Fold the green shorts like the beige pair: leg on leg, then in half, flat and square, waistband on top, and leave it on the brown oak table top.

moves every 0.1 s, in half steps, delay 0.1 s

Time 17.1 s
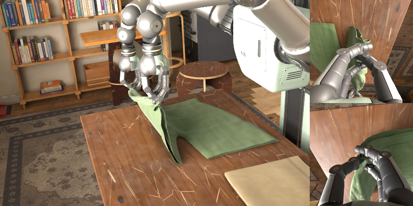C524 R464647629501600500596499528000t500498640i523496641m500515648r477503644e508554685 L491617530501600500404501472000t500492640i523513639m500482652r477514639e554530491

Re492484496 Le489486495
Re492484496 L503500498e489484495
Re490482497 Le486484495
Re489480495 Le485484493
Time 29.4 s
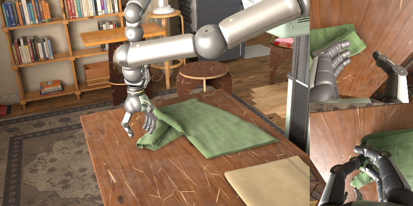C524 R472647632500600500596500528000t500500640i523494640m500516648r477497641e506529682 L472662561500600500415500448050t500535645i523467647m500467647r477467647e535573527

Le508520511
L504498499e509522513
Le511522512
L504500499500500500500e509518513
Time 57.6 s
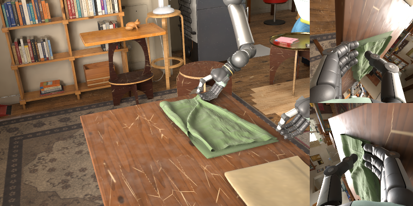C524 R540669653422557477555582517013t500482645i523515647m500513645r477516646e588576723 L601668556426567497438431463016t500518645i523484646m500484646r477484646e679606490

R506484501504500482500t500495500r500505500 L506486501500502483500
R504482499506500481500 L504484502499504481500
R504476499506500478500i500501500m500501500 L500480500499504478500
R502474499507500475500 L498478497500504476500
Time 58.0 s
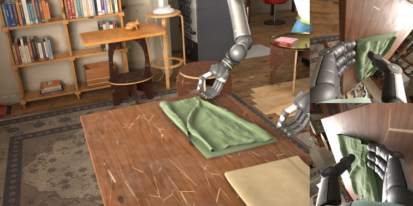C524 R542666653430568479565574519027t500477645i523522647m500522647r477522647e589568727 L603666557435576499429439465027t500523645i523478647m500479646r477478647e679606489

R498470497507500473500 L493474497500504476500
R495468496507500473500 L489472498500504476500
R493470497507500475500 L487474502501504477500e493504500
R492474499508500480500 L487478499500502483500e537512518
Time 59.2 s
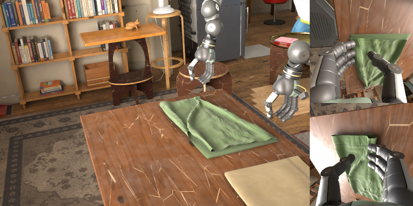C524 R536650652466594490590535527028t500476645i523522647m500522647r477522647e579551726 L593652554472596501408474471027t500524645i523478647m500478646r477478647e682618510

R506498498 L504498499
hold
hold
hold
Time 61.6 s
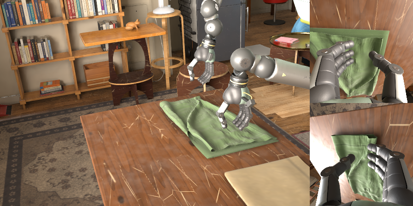C524 R536650652467594490590535527028t500476645i523522647m500522647r477522647e579551725 L553656548487599500405487472034t500527645i523475647m500475647r477475647e647625541

L450516492501500494500t500501500i500499500m500499500r500499500e444484515
L457518492498500494500t500501500i500498500m500499500r500498500e451484511
L463518492498502494500t500501500i500499500m500499500e454484508
L469518495499500496500i500499500e462484505
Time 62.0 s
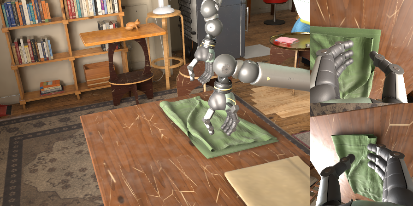C524 R536650652467594490590535527028t500476645i523522647m500522647r477522647e579551725 L542660547492600499404492472036t500528645i523474647m500474647r477474647e636622545

L475518496499500496500t500501500e465486503
L480516497499500496500t500502500i500498500m500499500r500499500e471488501
L485512496500500497500e476488500
L492508496t500501500i500499500m500499500
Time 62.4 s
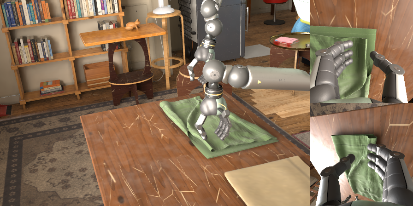C524 R536650652466594490590535527028t500476645i523522647m500522647r477522647e579551725 L536664547496600499404496472038t500529645i523473647m500473647r477473647e628619546

hold
hold
hold
hold
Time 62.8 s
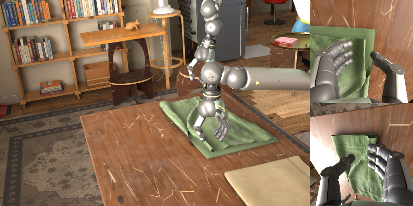C524 R536650652466594490590535527028t500476645i523522647m500522647r477522647e579551725 L536665546496600499404496472039t500530645i523472647m500472647r477472647e627618546

hold
L504498499
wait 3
L502504499
L502512499
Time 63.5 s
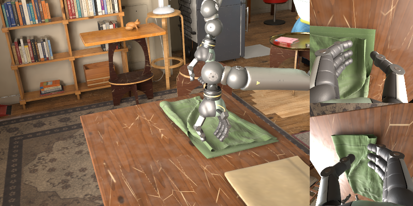C524 R536650652466594490590535527028t500476645i523522647m500522647r477522647e579551725 L536665546496600499404496472039t500530645i523472647m500472647r477472647e627618546

L502516499
L504520499
L504520499
L504520499
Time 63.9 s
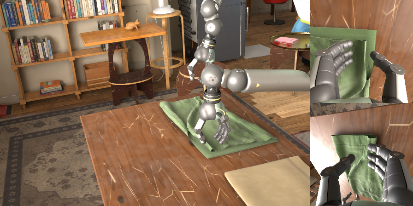C524 R536650652467594490590535527028t500476645i523522647m500522647r477522647e579551725 L536668546496600499404496472039t500530645i523472647m500472647r477472647e628619546

L502518499
L502514499t500498500i500502500m500502500r500502500
L504506499t500496499
Lt500498500
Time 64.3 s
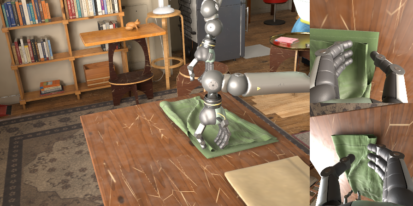C524 R536650652466594490590535527028t500476645i523522647m500522647r477522647e579551725 L536673546496600499404496472039t500529645i523472647m500473647r477473647e628619545

L506498501
L507498500t500496499i500503499m500502499r500502499
L507500500t500499500i500502500m500501500r500502500
L507500500t500496500i500505500m500505500r500505500
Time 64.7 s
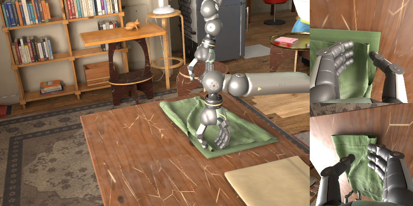C524 R536650652466594490590535527028t500476645i523522647m500522647r477522647e579551725 L537673547496600499404496472035t500527645i523474647m500474646r477474647e629619545

L507498503t500496500
L506498501t500496500i500505500m500505500r500505500
L507498500t500496500i500505500m500505500r500505500
L507498500t500496500i500505500m500505500r500505500
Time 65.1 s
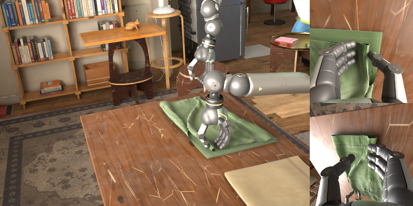C524 R536650652466594490590535527028t500476645i523522647m500522647r477522647e579551725 L538673547496600499404496472026t500523645i523479647m500479646r477479647e630620546

L507498500t500496500i500505500m500505500r500505500
L507498500t500496500i500505500m500505500r500505500
L507500500t500496500i500504500m500504500
L506500501t500496500i500505500m500505500r500504500
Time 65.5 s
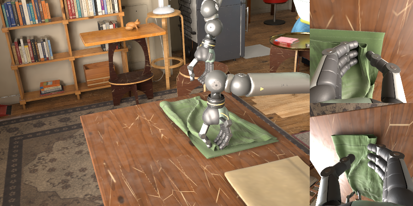C524 R536650652466594490590535527028t500476645i523522647m500522647r477522647e579551725 L539673547496600499404496472016t500519645i523485647m500485646r477485647e631620546

L506498501t500496500r500504500
L507498500t500496500i500504500m500504500r500504500
L507498500t500496500i500505500m500505500r500505500
Lt500496500i500505500m500505500r500505500
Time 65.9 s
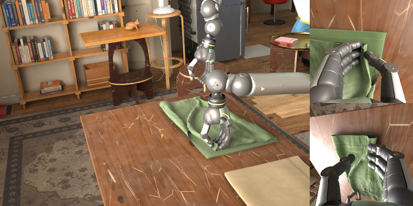C524 R536650652467594490590535527028t500476645i523522647m500522647r477522647e579551725 L540673547496600499404496472007t500514645i523490647m500489647r477489647e632621546

L504500499t500496500i500505500m500505500r500505500
Lt500496500i500506500m500505500r500505500
Lt500495500i500506500m500506500r500506500
Lm500507499
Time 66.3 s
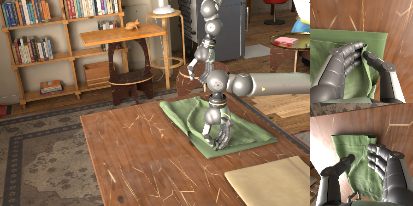C524 R536650652466594490590535527028t500476645i523522647m500522647r477522647e579551725 L540673548496600499404496472001t500512645i523495647m500493647r477495647e632621546

Lt500498499i500501499m500504498r500501499
Lt500493497i500503499m500507497r500503499
Lt500489495i500504498m500509496r500504498
Lt500487494i500506498m500510496r500505498
Li500504498
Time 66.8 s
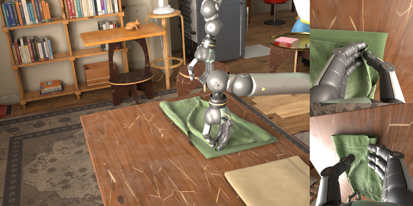C524 R536650652466594490590535527028t500476645i523522647m500522647r477522647e579551725 L540673548496600499404496472000t500511646i523501646m500493648r477500646e632621546

Lt500488495
hold
hold
L501496494
L502492489
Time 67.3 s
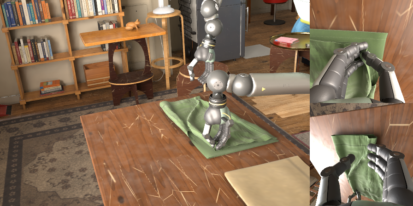C524 R536650652466594490590535527028t500476645i523522647m500522647r477522647e579551725 L540673548496600499404496472000t500510645i523504644m500492649r477502645e632621546

L499492486
L498494484
L497494482
L496496481
